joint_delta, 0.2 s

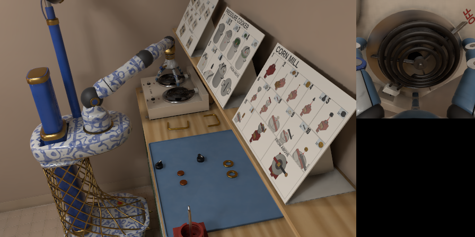R joints -17 66 61 55 -53 83 -40, 525 397 79, 0 0 -100, -21 98 0, 142, tips 0 -101 133, 85 49 136, -88 50 135. Torso joints 551. Base. Camera 264 -1654 1034, 11 85 -52, 98 -18 -8

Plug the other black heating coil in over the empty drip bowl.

R502498500508501497502500t500507504i492494505m511495506 B500500500
